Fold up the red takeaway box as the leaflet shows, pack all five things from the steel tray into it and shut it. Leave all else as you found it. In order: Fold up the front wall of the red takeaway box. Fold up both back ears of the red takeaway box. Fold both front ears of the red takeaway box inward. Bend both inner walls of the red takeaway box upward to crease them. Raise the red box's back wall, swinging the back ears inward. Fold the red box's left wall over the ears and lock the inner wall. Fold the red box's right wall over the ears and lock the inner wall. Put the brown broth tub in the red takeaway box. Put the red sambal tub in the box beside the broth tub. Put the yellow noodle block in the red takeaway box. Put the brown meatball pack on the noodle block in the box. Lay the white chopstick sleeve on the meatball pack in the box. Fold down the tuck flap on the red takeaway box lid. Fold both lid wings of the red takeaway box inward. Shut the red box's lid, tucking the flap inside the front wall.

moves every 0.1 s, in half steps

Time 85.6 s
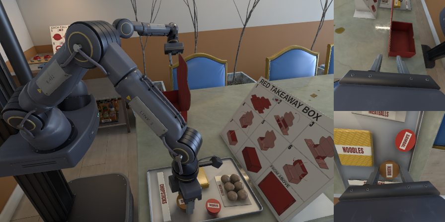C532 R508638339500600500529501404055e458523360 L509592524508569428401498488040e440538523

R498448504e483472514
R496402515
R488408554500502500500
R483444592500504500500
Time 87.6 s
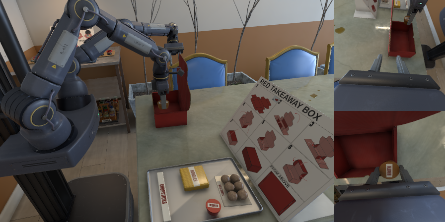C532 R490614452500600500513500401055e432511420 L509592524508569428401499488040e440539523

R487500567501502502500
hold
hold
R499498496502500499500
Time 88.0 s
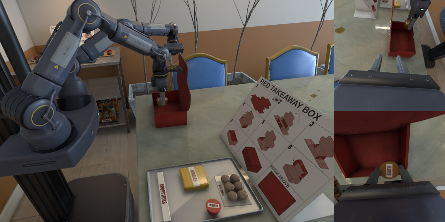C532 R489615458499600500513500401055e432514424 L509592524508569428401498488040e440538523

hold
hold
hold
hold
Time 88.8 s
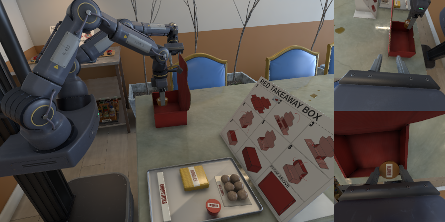C532 R489615457500600501513501401055e432513424 L509592524508569428401498488040e440538523

L498496497
hold
R496516498
R496550498
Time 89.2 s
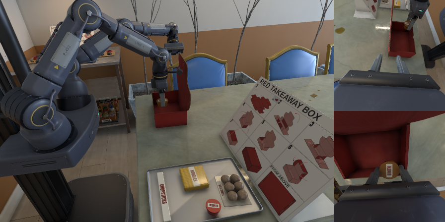C532 R489616457500600501513501401055e432514424 L509591524508569428401499488040e440538523

R499574498
R499580498
R497572499
R496560498
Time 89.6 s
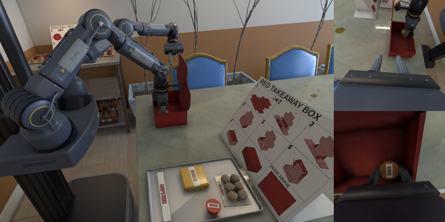C532 R489634457499600500513500401055e437522428 L509592524508569428401498488040e440538523

R499540498502502499511 L498498497
R499518498
R499500498500500500500
hold
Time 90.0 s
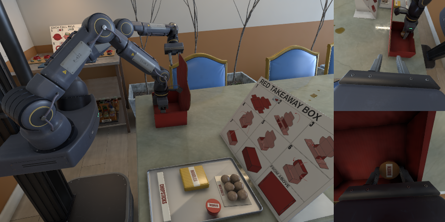C532 R489638457499600501512501401059e439525430 L509592524508569428401499488040e440538523

R499498498
hold
hold
hold
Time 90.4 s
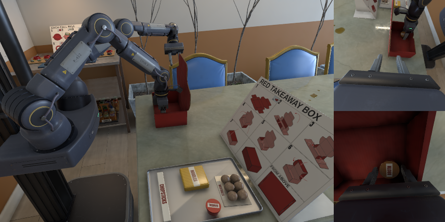C532 R489638457499600501512501401066e439525430 L509592524508569428401498488040e440538523

hold
R499444498e479474495
R499390496500500500493
R501370484
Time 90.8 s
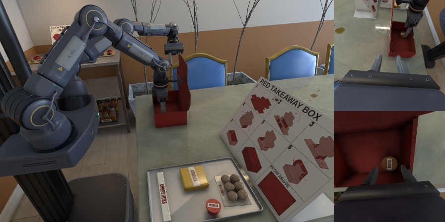C532 R489627457500600501512501401066e435519428 L509592524508569428401498488040e440538523

R508390466
R521438428
R532478391
R536498376500500500500
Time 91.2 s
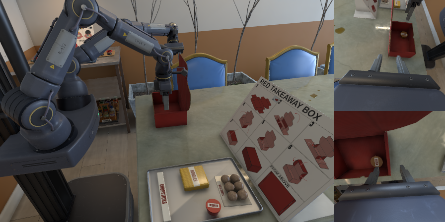C532 R495612440500600501512501401059e434509416 L509592524508569428401498488040e440538523

R536502376
R537502373e530494445
R536502376
R536506376
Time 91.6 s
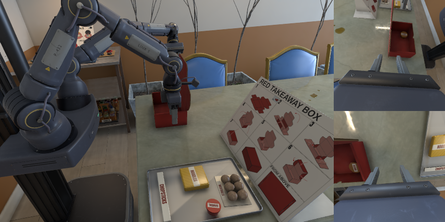C532 R503612412499600501512501401059e440507403 L509592524508569428401498488040e440538523

R538510375
R539512379
R537514378
R537518378
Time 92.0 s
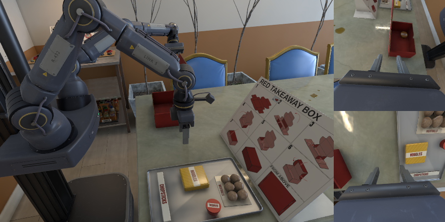C532 R511616386499600501512501401059e448509389 L509592524508569428401499488040e440538523

R538520375e540532449
R535520381
R536520379
R539522379
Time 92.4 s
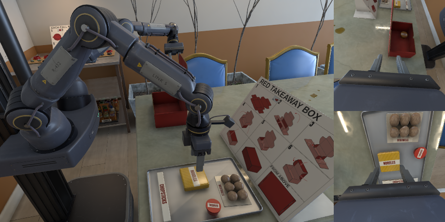C532 R520620359499600501512501401059e456517377 L509592524508569428401499488040e440538523

R539522379
R537520380
R533520385
R519512432
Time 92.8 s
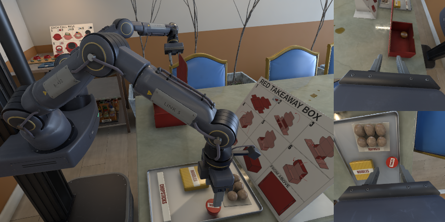C532 R528625334499600501512501401059e463529362 L509592524508569428401498488040e440538523

R506502477
hold
hold
hold
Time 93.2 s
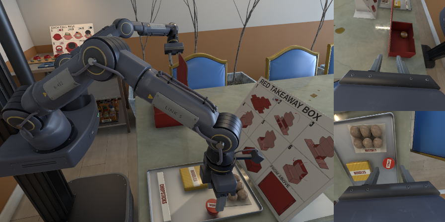C532 R528625334500600501512501401059e464531361 L509592524508569428401499488040e440538523

hold
hold
hold
R498498504 L496500501
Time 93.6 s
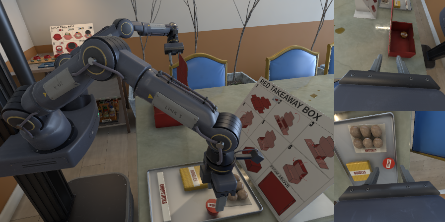C532 R528625334500600501512501401059e464531361 L509592524508569428401498488040e440538523

hold
L498498501
hold
hold
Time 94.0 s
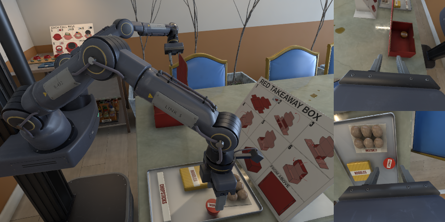C532 R528625334500600501512501401059e464531361 L509592524508569428401499488040e440539523

R498530501
R498560501
R497564499
R497546499
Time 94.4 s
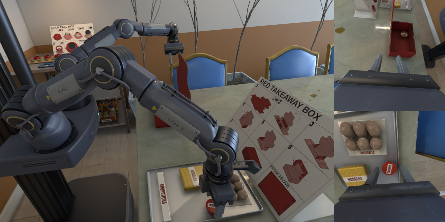C532 R528636334499600501512501401059e466536360 L509592524508569428401498488040e440539523

R497524499
hold
hold
R498498501500500500497
